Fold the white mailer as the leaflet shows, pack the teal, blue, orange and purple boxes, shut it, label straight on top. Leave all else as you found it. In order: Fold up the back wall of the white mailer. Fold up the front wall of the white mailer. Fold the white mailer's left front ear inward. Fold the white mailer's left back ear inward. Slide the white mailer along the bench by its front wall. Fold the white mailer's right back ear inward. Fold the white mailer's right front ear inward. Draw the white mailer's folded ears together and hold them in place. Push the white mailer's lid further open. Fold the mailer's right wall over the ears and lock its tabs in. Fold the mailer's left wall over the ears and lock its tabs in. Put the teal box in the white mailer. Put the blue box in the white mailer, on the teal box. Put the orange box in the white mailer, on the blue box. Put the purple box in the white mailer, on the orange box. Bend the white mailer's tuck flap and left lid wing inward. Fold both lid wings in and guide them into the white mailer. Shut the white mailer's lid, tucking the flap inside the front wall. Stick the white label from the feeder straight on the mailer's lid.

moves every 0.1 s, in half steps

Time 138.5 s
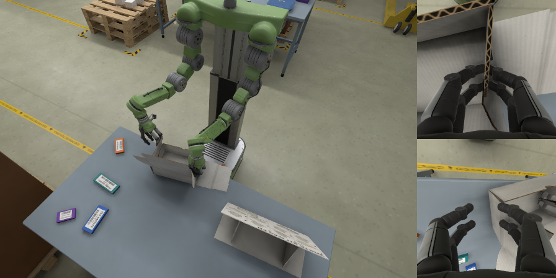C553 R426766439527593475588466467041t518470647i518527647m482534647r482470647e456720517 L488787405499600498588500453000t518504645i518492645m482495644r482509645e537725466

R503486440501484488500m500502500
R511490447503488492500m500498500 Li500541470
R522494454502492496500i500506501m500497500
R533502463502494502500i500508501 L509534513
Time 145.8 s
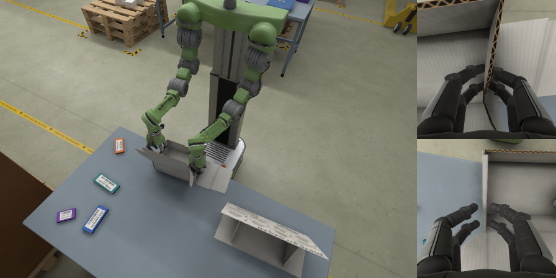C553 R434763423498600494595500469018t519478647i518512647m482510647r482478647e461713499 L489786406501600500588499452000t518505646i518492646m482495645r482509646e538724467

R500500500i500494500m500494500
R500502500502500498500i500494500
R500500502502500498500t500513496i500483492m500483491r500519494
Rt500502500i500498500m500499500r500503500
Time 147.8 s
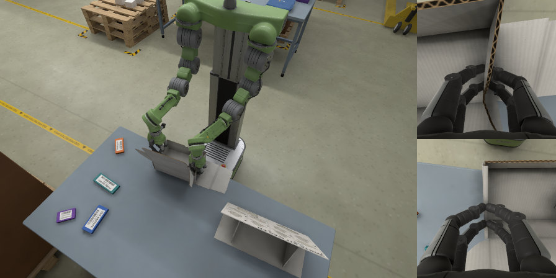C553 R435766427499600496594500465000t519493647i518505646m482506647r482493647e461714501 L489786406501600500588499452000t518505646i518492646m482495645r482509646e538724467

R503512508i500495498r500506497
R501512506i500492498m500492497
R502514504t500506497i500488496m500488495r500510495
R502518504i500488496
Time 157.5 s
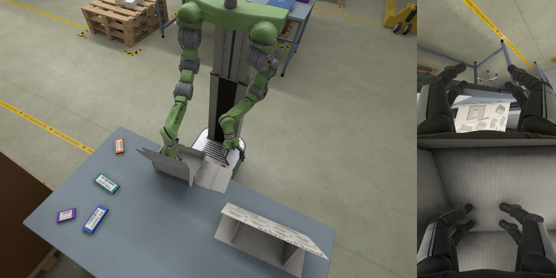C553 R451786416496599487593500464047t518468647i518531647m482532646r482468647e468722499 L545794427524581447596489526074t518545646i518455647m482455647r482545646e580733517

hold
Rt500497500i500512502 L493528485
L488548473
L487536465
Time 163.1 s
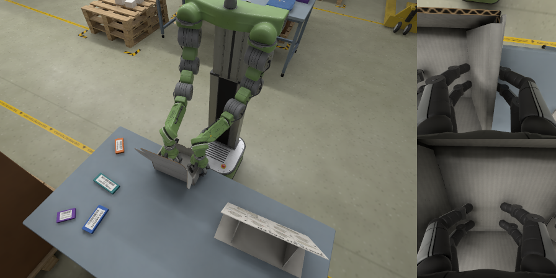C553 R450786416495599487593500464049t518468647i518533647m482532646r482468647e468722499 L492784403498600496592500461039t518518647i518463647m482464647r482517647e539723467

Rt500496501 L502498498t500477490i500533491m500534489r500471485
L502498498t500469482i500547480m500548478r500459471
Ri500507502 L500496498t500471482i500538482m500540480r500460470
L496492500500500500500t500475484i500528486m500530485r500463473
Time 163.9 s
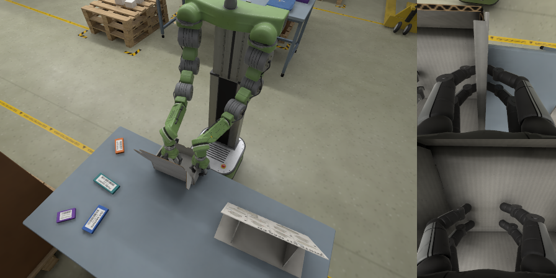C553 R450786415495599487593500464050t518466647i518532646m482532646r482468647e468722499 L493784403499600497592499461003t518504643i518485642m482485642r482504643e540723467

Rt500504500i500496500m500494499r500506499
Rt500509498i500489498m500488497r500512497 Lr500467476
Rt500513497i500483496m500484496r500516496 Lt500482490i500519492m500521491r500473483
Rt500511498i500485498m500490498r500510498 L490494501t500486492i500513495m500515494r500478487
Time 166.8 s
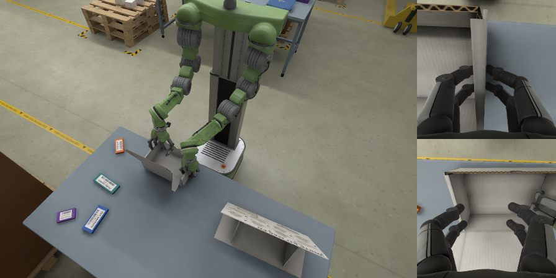C553 R437758424493598484590500457079t518453647i518547647m482547647r482453647e465715505 L478784399499600497590500456005t519504644i518483643m482483643r482503643e531718460

R407478550496506504500 L453498488500506502500
R409480550496506504500 L465496491
R436486536 L482498494
R476492516500502502500 L496498500
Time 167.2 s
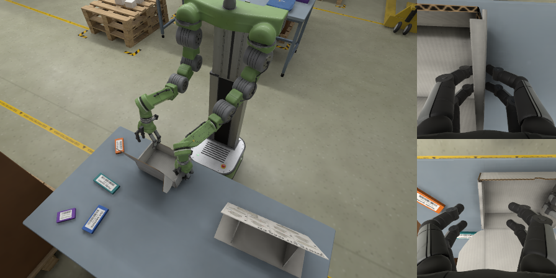C553 R421754432491598481589499455080t518452646i518548647m482548647r482452647e460716511 L471784397498600497589500454005t519504644i518483643m482483643r482503643e524714455

hold
hold
hold
hold
hold
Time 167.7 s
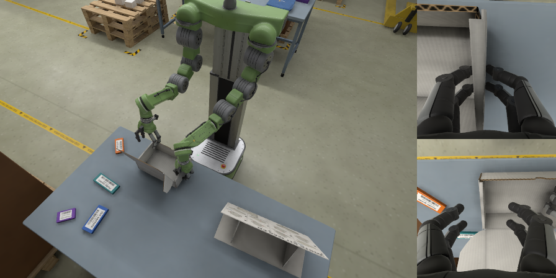C553 R421754433490598481589500454080t518452646i518548647m482548647r482452647e460716511 L471784397498600497589501454005t519504644i518483643m482483643r482503643e525714456

L504496504
hold
Li500511496r500488494
hold
L502498502
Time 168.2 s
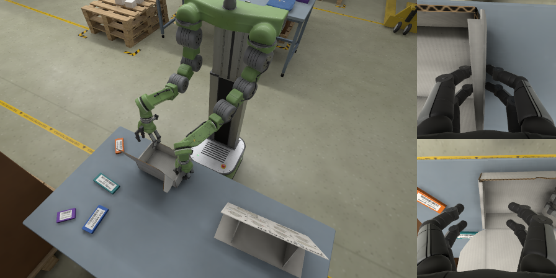C553 R420754433490598481589500454080t518452646i518548647m482548647r482452647e460716511 L471784397498600497589501454005t519504644i518483643m482483643r482504643e525714456

Rt500499500i500501500m500501500r500499500 Lt500494497i500510496m500512495r500489494
R530492523492496503500 Lt500497499i500504499m500506499r500495498
R569482554483488507500 Lt500501500i500499500m500499500r500501500
R592474576479484510500m500501500r500499500e560542610 L504496504e498496498
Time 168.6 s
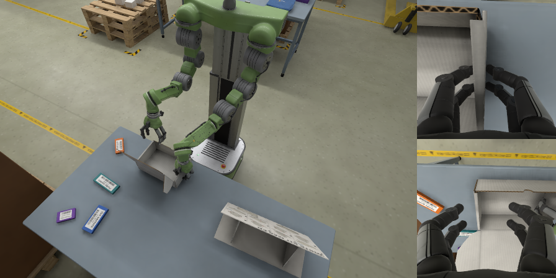C553 R430752439488596473591500459081t518451647i518548647m482548647r482452647e465719519 L471784397498600497589501454007t519505644i518482644m482482644r482505644e525714456

R595470583477484510500 L504492504t500501500i500498500m500498500r500501500
R585474578479486508500 L502482504498500500500t500502500i500498500m500498500r500502500
R572476569481486506500 L498468502496500502500t500504500i500497500m500496500r500504500
R552482553486490503500 L496448504496502502500t500516501i500489501m500489501r500517501
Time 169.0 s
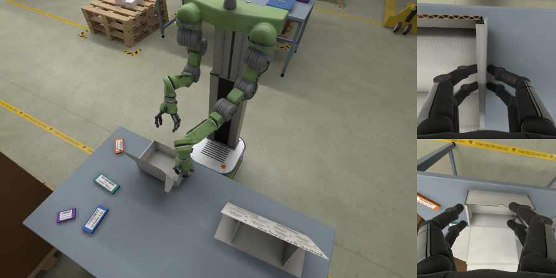C553 R447746455485589457595500468081t518451647i518548647m482549647r482451647e477725545 L471779398497600495589500454013t519508644i518479644m482479644r482508644e525714457

R533488537492492501500 L497428506494502501500t500522502i500482502m500482502r500522502
R518494520496496500500 L503414514492500503500t500525502i500478502m500479502r500525502
R509496509498498500500 L510410523490500505500t500522501i500478501m500478501r500523501
L527418533485502509500t500520501i500479501m500479501r500522501
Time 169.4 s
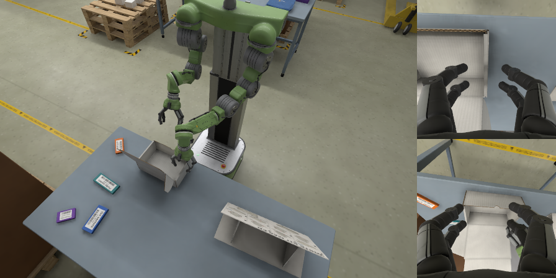C553 R450745459486588454596500471081t518451647i518548647m482549647r482451647e479725553 L472760401493599487588500453067t519538647i518455646m482455646r482536646e528711462

L550434543483504511500t500513500i500487500m500487500
L572452553481506512500i500494500m500495500
L587466560481510512500i500501500m500501500
L597474565483514513500t500501500i500503500m500503500
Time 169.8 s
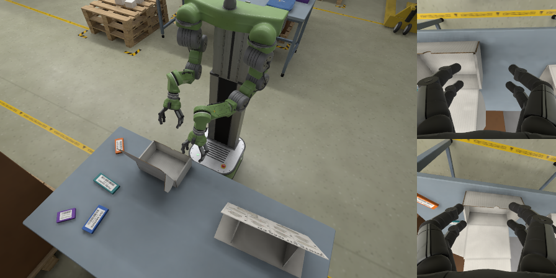C553 R450745459486588454596500471081t518451647i518548647m482549647r482451647e479725553 L488750412482595473585502448085t519547647i518447646m482447647r482547647e545719478

L600478569483514511500i500504500m500504500
L600480573481514510500i500505500m500505500
L598480575479514510500
L569484554485508507500
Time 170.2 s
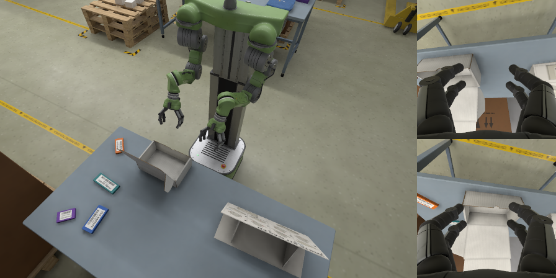C553 R450745459486588454596500471081t518451647i518548647m482549647r482451647e479725553 L508745427471588462579500439081t519548647i518451646m482452647r482548647e567724502

L530492525
hold
hold
hold
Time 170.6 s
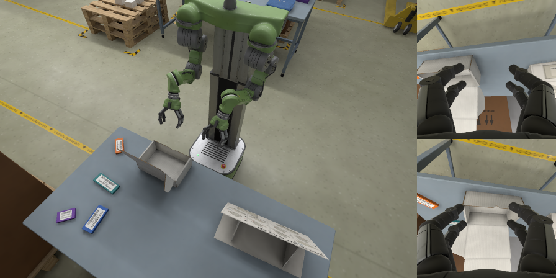C553 R450745459486588454596500471081t518451647i518548647m482549647r482451647e479725553 L510745428470587462579500439080t519548647i518452647m482452647r482548647e570725507

hold
R502498502
L502502502
hold
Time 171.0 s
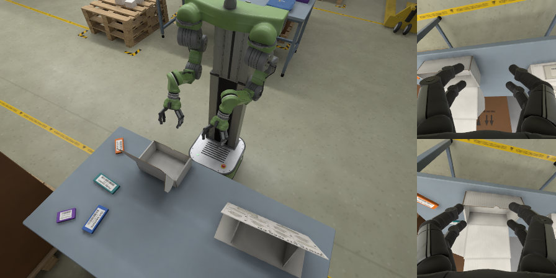C553 R450745459486588454596500471081t518451647i518548647m482549647r482451647e479725553 L510745428471588462579500439080t519548647i518452647m482452647r482548647e570725507

hold
hold
B501500500
B508498500
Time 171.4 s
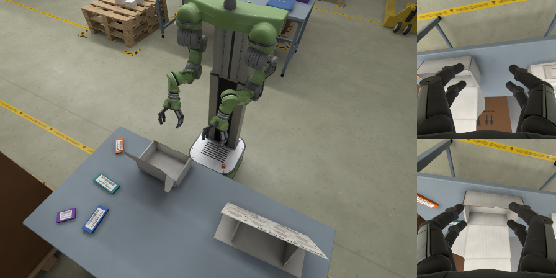C553 R450745458486588454596500471081t518451647i518548647m482549647r482451647e479725553 L510745428471588462579500439080t519548647i518452647m482452647r482548647e570725506

B520494500
L496502498 B532490500
B542487500
B550485500
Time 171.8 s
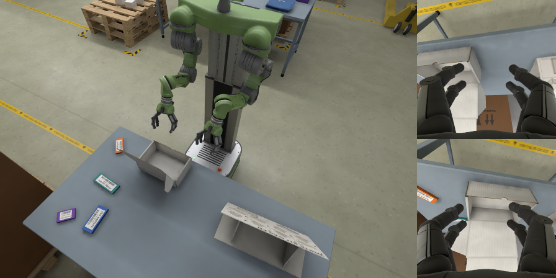C553 R442745450486587454596500471081t518451647i518548647m482549647r482451647e470725543 L501745419470587461579500439080t519548647i518452647m482452647r482548647e561725497

B554484500
B555484500
B552485500
B547486500
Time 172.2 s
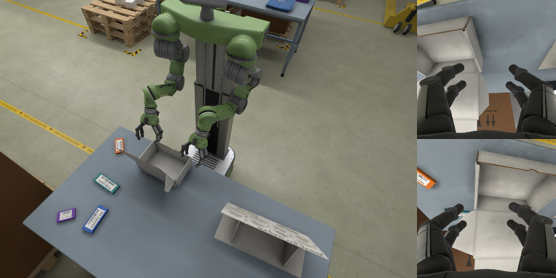C553 R422745429486588454596500471081t518451647i518548647m482549647r482451647e453725525 L481746398471588462579500439080t519548647i518452647m482452647r482548647e544725479

B539488500
B530491500
B518495500
hold
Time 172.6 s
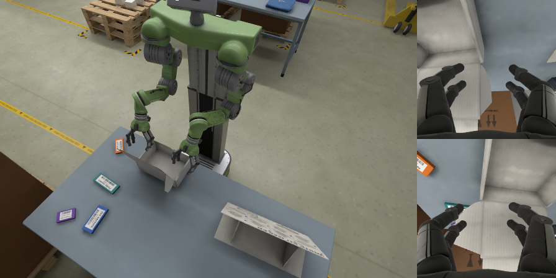C553 R413746420487588454596499471081t518451647i518548647m482549647r482451647e443725516 L473746390471588462579500439080t519548647i518452647m482452647r482548647e535725470

hold
R497452484484506503500 B500500500
R482410454468510503500
R471396439464512503500
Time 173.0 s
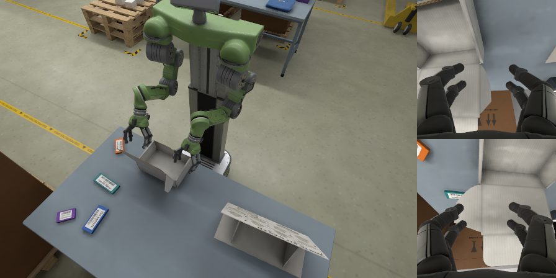C553 R412732415483579442594496467081t518451647i518548647m482549647r482451647e442725513 L474745391470587461579500439080t519548647i518452647m482452647r482548647e534725469

R469398441462512503500
R473396447462512503500
R476392454460514500500
R475388460460518496500
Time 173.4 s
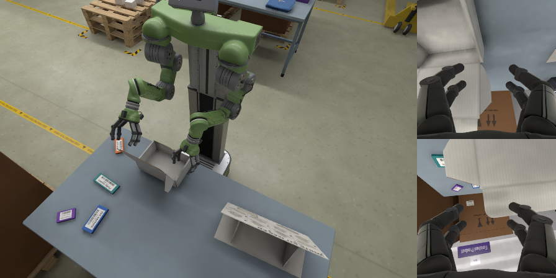C553 R405709402475560424590486460081t518451647i518548647m482549647r482451647e439724504 L473745390471588462579500439080t519548647i518452647m482452647r482548647e534725469

R473388463459520492500
R467392463459520486500
R463400465460522480500
R459414464460524474500
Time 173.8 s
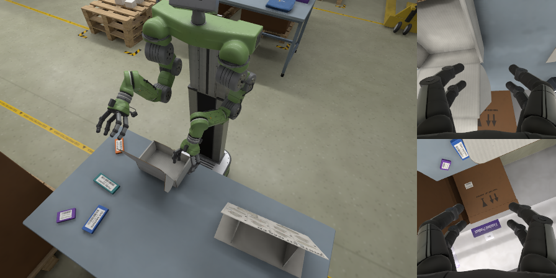C553 R398688395469542415582466454081t518451647i518548647m482549647r482451647e435721494 L474745390471588462579500439080t519548647i518452647m482452647r482548647e534725469

R453432464465526469500
R449460461471526461500
R447492461478528458500
R445528459488528455500
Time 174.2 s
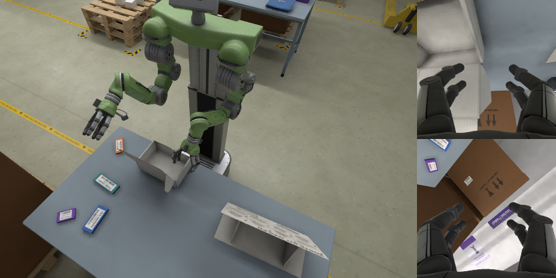C553 R386679385461534414554433449081t518451647i518548647m482549647r482451647e431717485 L474745390471588462579500439080t519548647i518452647m482452647r482548647e534725469

R446558457496526451500
R447582461504526452500
R449598465510524455500
R455608470514524459500e479494470
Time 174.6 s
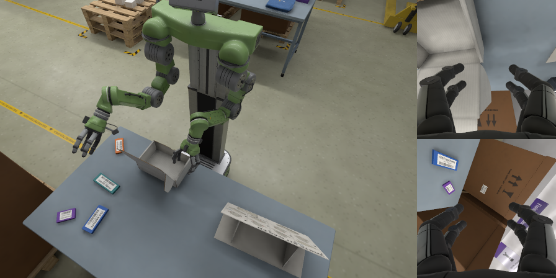C553 R374698376461551423518422440081t518451647i518548647m482549647r482451647e426714479 L474745390471588462579500439080t519548647i518452647m482452647r482548647e534725469

R460612474520524460500e477496466
R466618481523524462500
R469618487525522464500
R472620494527522464500
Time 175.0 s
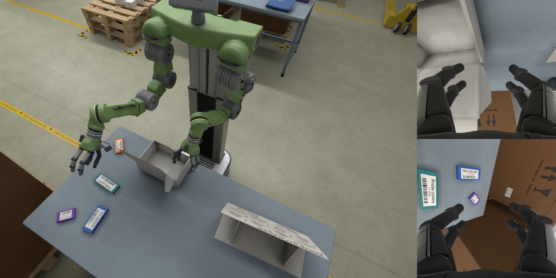C553 R366724372466573441485434427081t518451647i518548647m482549647r482451647e421712471 L474745390471588462579500439080t519548647i518452647m482452647r482548647e534725469

R478618500529524464500
R485616511533522467500
R492612519537520467500
R501610530541520468500
